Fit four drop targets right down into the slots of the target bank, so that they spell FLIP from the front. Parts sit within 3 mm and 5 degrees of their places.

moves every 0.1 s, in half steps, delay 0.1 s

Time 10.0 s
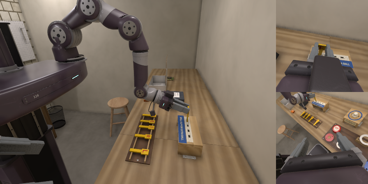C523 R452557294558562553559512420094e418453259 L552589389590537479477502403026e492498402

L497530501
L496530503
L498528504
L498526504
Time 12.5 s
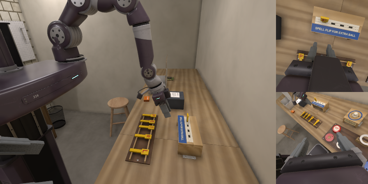C523 R452557294558562553559512420094e418453259 L528596392532595496478503403034e490475398

L442512504509500561500
L446516504510500559500
L454520506512500556500
L466522505510500546500
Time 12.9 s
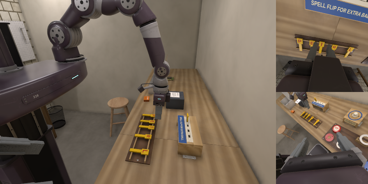C523 R452557294558562553559512420094e418453259 L517599392489599502477500403034e494479396

L476520503508500533500
L485514503506500519500
L492506503503500508500
hold
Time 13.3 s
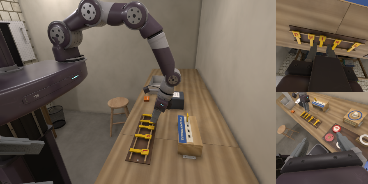C523 R452557294558562553559512420094e418453259 L512603393464593509477500403034e498490394

hold
hold
L495524502
L493548501
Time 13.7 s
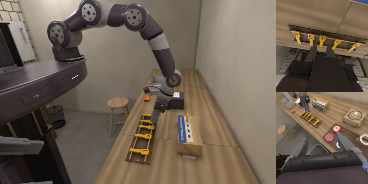C523 R451557294558562553559512420094e418453259 L511603393463592509477500403034e498490394

L493554501
L495542502499500497500
L496528503
L496518503
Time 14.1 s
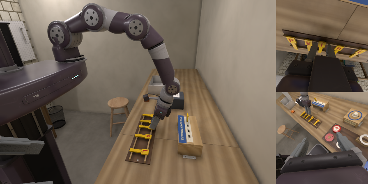C523 R452557294558562553559512420094e418453259 L511613393463593509477500403034e499499394

L499508502
hold
hold
L499498502500500500466
